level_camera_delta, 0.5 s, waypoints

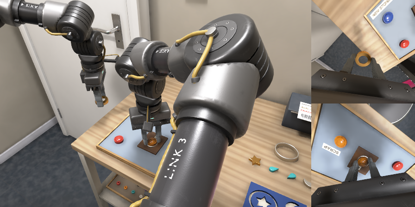R -33 513 480, 0 100 0, -98 0 -22, 29. L -211 464 633, 0 100 0, 5 0 -100, 44. Camera 546, -3 61 79, 100 4 0

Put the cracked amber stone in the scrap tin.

R500493499500500500497 L500500500500500500490
